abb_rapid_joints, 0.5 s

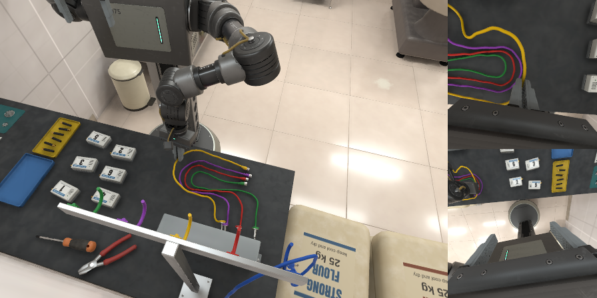R joints 161 10 -102 107 -62 66 -162, 314 -43 466, 0 0 -100, 0 -100 0, 110. L joints 108 30 -116 122 -66 -8 -16, 489 199 92, 21 -3 -98, -26 -96 -2, 5. Torso joints 733. Base. Camera 953 410 879, -55 -6 -83, -14 99 2
T_ROB_R: MoveAbsJ [160.5,9.7,-101.9,107.2,-61.7,66.0,-162.0], vmax, fine, tool0;
T_ROB_R: g_MoveTo 110.0;
T_ROB_L: MoveAbsJ [107.5,29.6,-115.9,121.7,-65.8,-7.6,-16.1], vmax, fine, tool0;
T_ROB_L: g_MoveTo 5.1;
Set_torso [732.7];
Set_base [0.0,0.0,0.0];

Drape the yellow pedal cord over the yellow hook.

T_ROB_L: MoveAbsJ [115.9,36.3,-112.0,125.4,-68.2,-11.9,-0.2], vmax, fine, tool0;
T_ROB_L: g_MoveTo 0.2;
